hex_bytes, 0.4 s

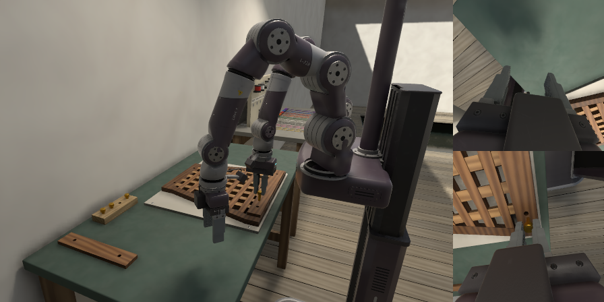R 125 454 881, 0 100 0, 93 0 -38, 17. L -30 435 618, 0 100 0, -38 0 92, 63. Base. Camera 566, 0 33 94, 100 -1 0

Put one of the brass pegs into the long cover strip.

80F7E3867800800800FF78077FF80380080080055B800800800
